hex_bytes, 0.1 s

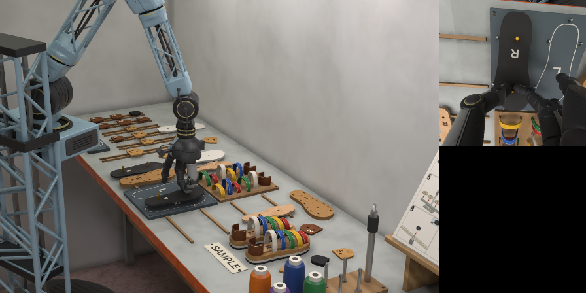R -103 959 2087, -2 100 -1, -49 0 87, 0, tips 0 -13 174, 30 95 176, 0 10 177, -30 95 176. Base. Camera 1020, 0 36 93, 100 -1 0

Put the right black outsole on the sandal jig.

7FC7FF8288028077FAFFF800800800800800800800800800800800800800800800
